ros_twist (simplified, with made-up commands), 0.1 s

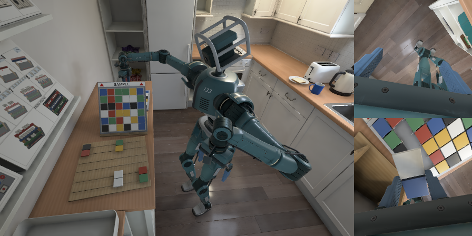R 460 -555 221, -1 -1 -100, -65 -76 2, 46. L 271 401 296, 0 0 -100, 34 -94 0, 110. Base. Camera 577 730 876, -31 -72 -62, -93 37 4

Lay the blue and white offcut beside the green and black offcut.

right_twist: {linear: {x: -0.056, y: 0.071, z: -0.271}, angular: {x: 0.05, y: -0.04, z: 0.65}}
right_gripper: {position: 0.036}
left_twist: {linear: {x: 0.000, y: 0.000, z: 0.000}, angular: {x: 0.00, y: 0.00, z: 0.00}}
left_gripper: {position: 0.110}
cmd_vel: {linear: {x: 0.000, y: 0.000}, angular: {z: 0.00}}
